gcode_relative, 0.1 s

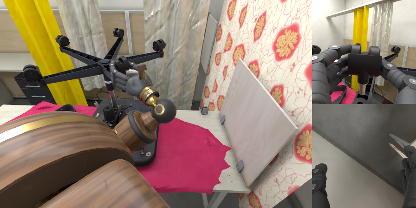R 434 -371 549, 0 0 -100, 0 100 0, 126, tips 0 -75 145, 23 74 147, 0 74 147, -23 74 147. L 373 538 540, 2 97 25, 100 -2 -1, 40, tips 0 30 144, 23 -28 146, 0 -28 146, -23 -28 146. Camera 107 63 814, 51 56 -65, 74 -67 0

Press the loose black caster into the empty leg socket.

T2 G91 G1 X-0.6 Y0.1 Z-2.8 A0.0 B0.0 C0.0 S25.1
